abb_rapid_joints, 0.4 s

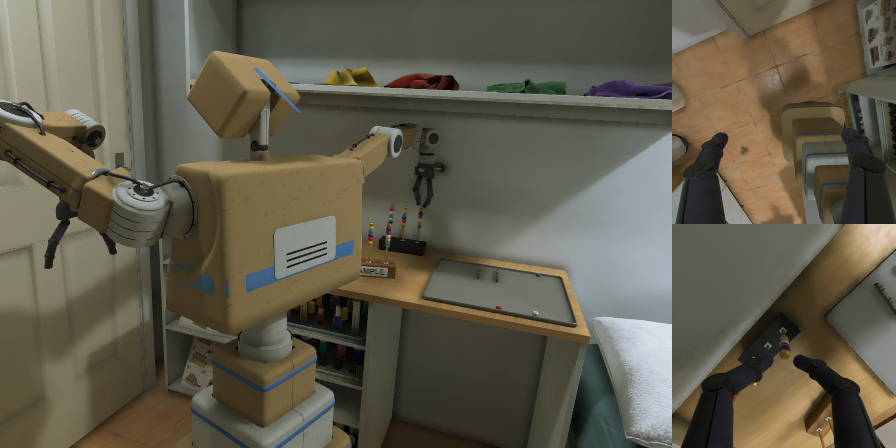R joints -5 116 -77 29 -38 85 -92, 39 -816 192, 0 0 -100, -87 50 0, 22, tips 0 -20 146, 0 19 146. L joints 122 26 -106 97 -84 25 -110, 409 217 136, 0 0 -100, 0 -100 0, 126, tips 0 75 146, 0 -74 147. Torso joints 387. Base. Camera -703 688 521, 58 -77 -25, -79 -61 5
T_ROB_R: MoveAbsJ [-5.2,115.8,-76.8,29.2,-37.6,84.9,-91.7], vmax, fine, tool0;
T_ROB_R: g_MoveTo 22.4;
T_ROB_R: Set_thumb [0.0,-20.5,145.9];
T_ROB_R: Set_index [0.0,18.6,146.2];
T_ROB_L: MoveAbsJ [121.8,25.6,-105.6,97.5,-83.9,24.8,-110.3], vmax, fine, tool0;
T_ROB_L: g_MoveTo 126.1;
T_ROB_L: Set_thumb [0.0,74.6,146.0];
T_ROB_L: Set_index [0.0,-74.0,146.6];
Set_torso [387.5];
Set_base [0.0,0.0,0.0];

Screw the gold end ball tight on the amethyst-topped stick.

T_ROB_R: MoveAbsJ [-3.8,115.7,-75.2,32.4,-40.2,80.6,-93.4], vmax, fine, tool0;
T_ROB_R: g_MoveTo 23.2;
T_ROB_R: Set_thumb [0.0,-20.5,145.6];
T_ROB_R: Set_index [0.0,19.4,146.4];
